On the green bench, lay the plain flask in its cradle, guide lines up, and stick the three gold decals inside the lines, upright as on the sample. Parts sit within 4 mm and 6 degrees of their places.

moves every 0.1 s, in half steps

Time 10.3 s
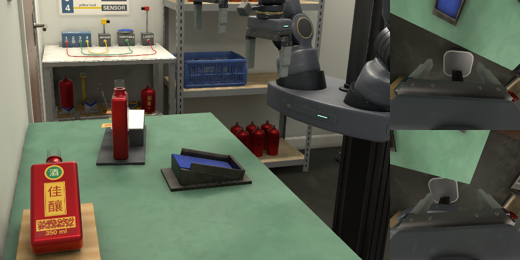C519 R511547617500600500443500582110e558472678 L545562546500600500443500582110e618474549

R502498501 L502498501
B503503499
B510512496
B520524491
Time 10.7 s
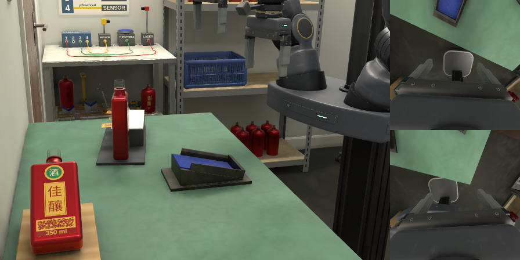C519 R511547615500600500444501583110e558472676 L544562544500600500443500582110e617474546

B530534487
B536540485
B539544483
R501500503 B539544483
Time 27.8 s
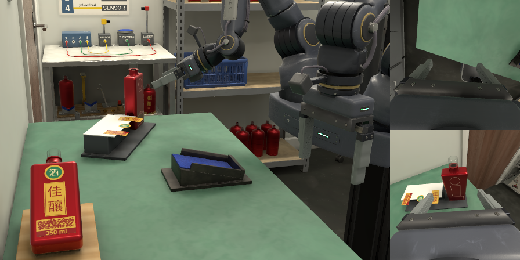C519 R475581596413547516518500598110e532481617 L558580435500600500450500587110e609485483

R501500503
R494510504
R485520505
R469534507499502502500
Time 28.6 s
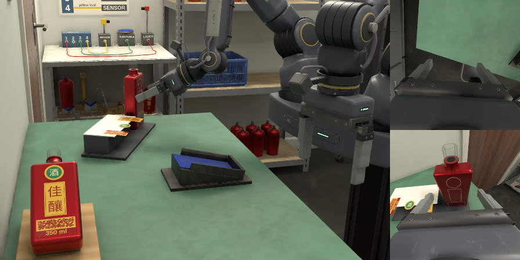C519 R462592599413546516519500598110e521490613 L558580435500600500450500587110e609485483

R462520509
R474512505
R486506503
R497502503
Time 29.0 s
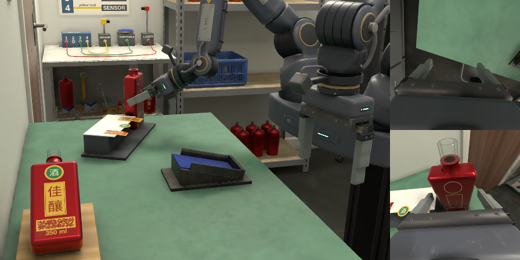C519 R456595600413546516519500598110e517493613 L558580435500600500450500587110e609485483

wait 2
R502498501500500500460
R502498501500500500460
R500498500499500502460
hold
R501498503500500500460
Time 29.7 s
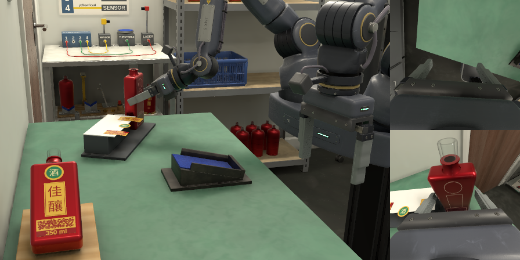C519 R456595600413546516519501598089e517493613 L558580435500600500450500587110e609485483

R501498503500500500460
R501498503500500500490
R501498503500500500490
R501498503500500500490
R504492501
R504482501
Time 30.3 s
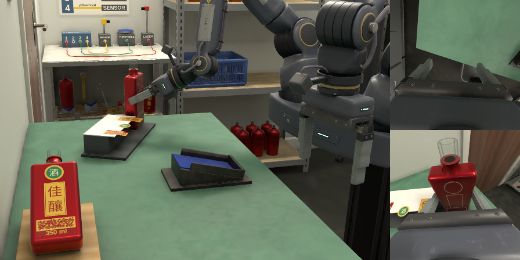C519 R457595600413547516518501598080e517493614 L558580435500600500450500587110e609485483

R507462498
R513446499
R520432497
R522430498
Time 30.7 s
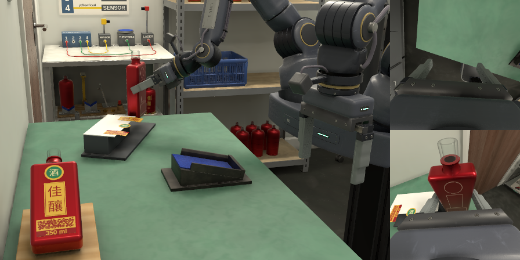C519 R459585600413547516518501598080e525485618 L558580435500600500450500587110e609485483

R519442496
R511460498
R506480500
hold
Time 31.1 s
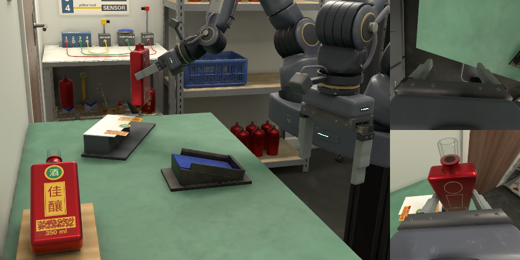C519 R461576599413547516518501598080e533480622 L558580435500600500450500587110e609485483

hold
R504494495501500496500
R508488484504500491500
R512484468505498482500
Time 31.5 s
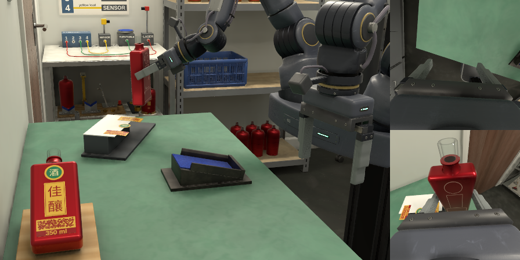C519 R462576598415549517519499598080e534479622 L558580435500600500450500587110e609485483

R517482455504496474500
R519482445504494467500
R523486440505494465500
R523492440505494465500
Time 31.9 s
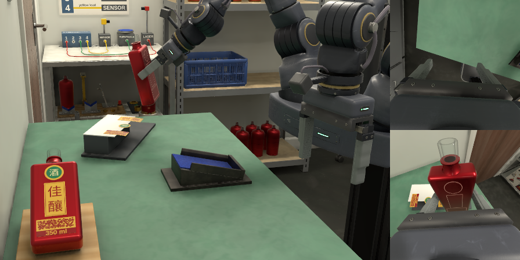C519 R466573587427567516514491599080e539476622 L558580435500600500450500587110e609485483

R523496440505494465500
R524500438505492465500
R526502437503492465500
R527504440500490466500
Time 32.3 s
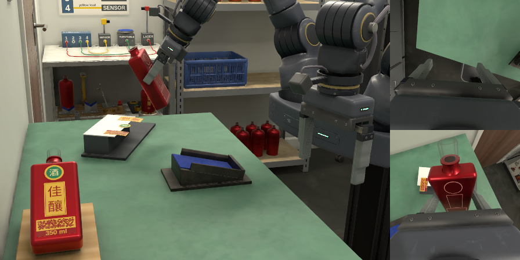C519 R471573574446583516506486599080e537478618 L558580435500600500450500587110e609485483

R526506439500490466500
R526506439500490466500
R526508439500490466500
R526508439500490466500
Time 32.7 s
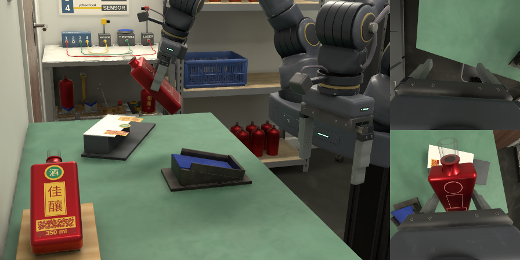C519 R476575560468594513495485599080e530482613 L558580435500600500450500587110e609485483

R525508441498492465500
R526508439498490465500
R525508441498490467500
R528506438496490466500
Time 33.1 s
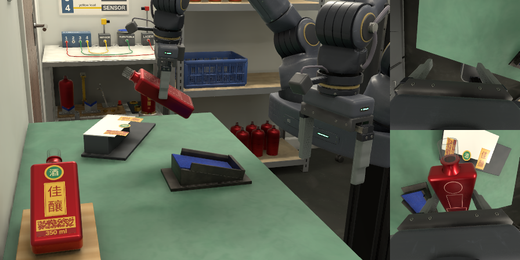C519 R481577547492599511485488598080e522490605 L558580435500600500450500587110e609485483

R526506439494490466500
R524504443493490467500
R523502447494492470500
R518498460495494479500
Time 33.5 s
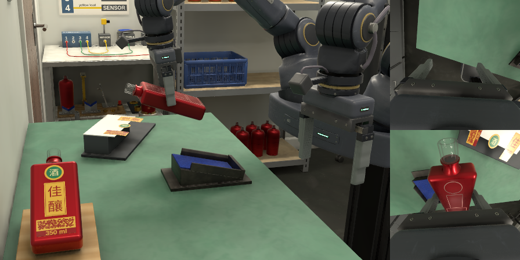C519 R486578535516598507477497597080e515499596 L558580435500600500450500587110e609485483

R513498473497496486500
R508498490498498493500
hold
R501496503
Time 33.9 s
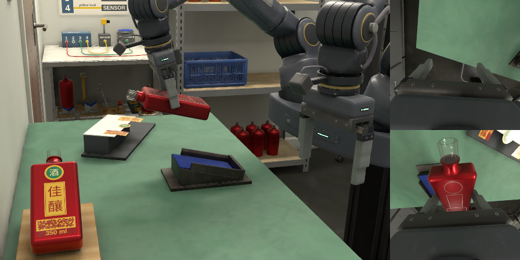C519 R488579531522597506474500597080e514503593 L558580435500600500450500587110e609485483

hold
R502496501
R508502495
R518506486
R535514471
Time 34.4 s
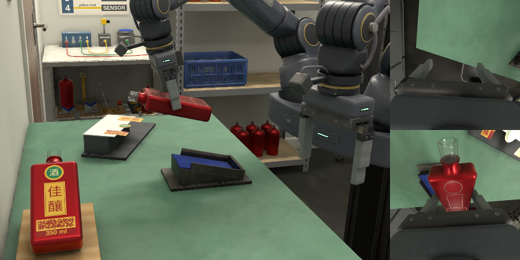C519 R489580530522597506475500597080e514503592 L558580435500600500450500587110e609485483

R548518458499500497500
R555524452
R554528448
R548538452
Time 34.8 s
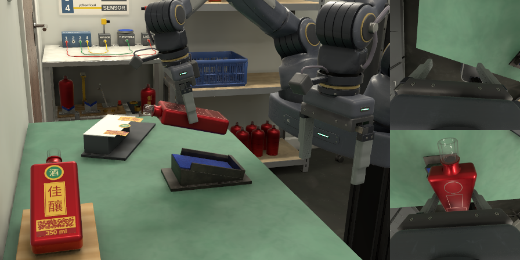C519 R500585519523597506475500597080e516505585 L558580435500600500450500587110e609485483

R542546458e499530463
R529552468
R514552480
R504548491
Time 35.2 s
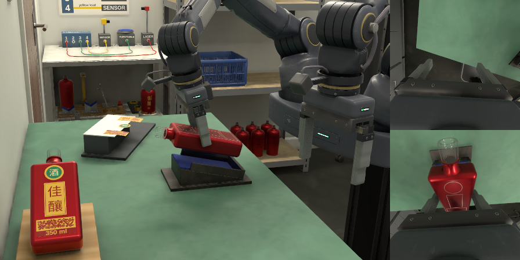C519 R506596512523597506475500597080e516511578 L558580435500600500450500587110e609485483

R499538497
R497526501
R499520504
R501512503
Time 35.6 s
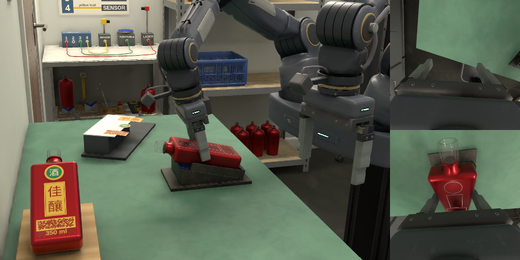C519 R506603511523597506475500597080e515515576 L558580435500600500450500587110e609485483

R501510503500498500524
hold
R501502503500500500500
R500502504
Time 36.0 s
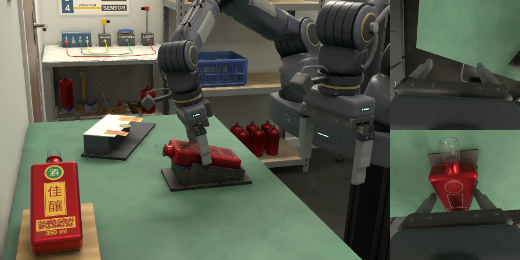C519 R506604511523597506474501597102e515515576 L558580435500600500450500587110e609485483

hold
hold
hold
hold
R498490506 L501498503
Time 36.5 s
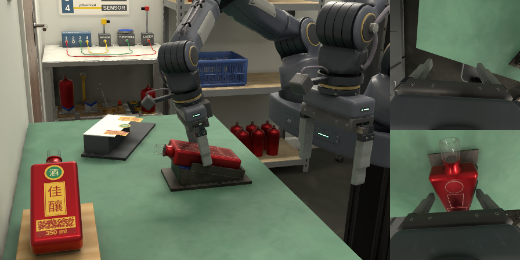C519 R506604511523597506474500597104e515515576 L558580435500600500450500587110e609485483

R493478506500500500460
R489458502499498504460
R486448503499494508460
R482450508501490515460
